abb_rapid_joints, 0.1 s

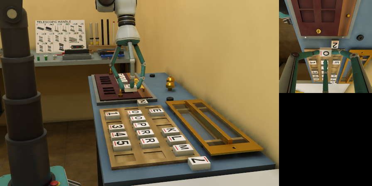R joints 54 58 -98 127 49 -93 117, 355 -305 79, -6 -33 -94, 78 -61 17, 41, tips 0 -29 199, 24 16 199, -19 11 198. Torso joints 524. Base. Camera 25 -1263 360, 34 90 -29, 94 -35 0
MoveAbsJ [54.4,57.7,-98.0,127.5,49.1,-93.1,116.9], vmax, fine, tool0;
g_MoveTo 40.5;
Set_thumb [0.0,-29.0,199.4];
Set_index [24.3,15.6,199.5];
Set_middle [-19.1,11.2,197.8];
Set_torso [524.4];
Set_base [0.0,0.0,0.0];

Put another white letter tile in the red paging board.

MoveAbsJ [55.5,47.0,-97.6,124.0,52.2,-99.4,122.5], vmax, fine, tool0;
g_MoveTo 25.6;
Set_thumb [0.0,-24.8,197.7];
Set_index [19.3,8.8,198.1];
Set_middle [-19.4,11.2,197.7];
Set_base [0.0,-0.1,0.0];
